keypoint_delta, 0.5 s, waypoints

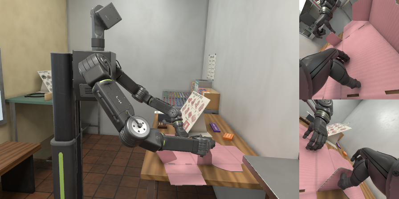R 300 428 956, 28 82 49, 41 -57 71, 29, tips 20 11 90, 13 68 91, 5 37 62, -9 33 56, -18 33 50. L 198 489 1128, 1 100 -1, -38 2 93, 70, tips 13 2 104, 18 -81 105, 4 -81 105, -10 -81 102, -24 -81 89. Base. Camera 503, 1 19 98, 100 -4 0

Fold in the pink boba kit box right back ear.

R513523591464519438475542456t499497499i500499500m500500500r500500500l500500500 L499511500506501484494500512t501485501i500500500m500497500r500500500 B500500499
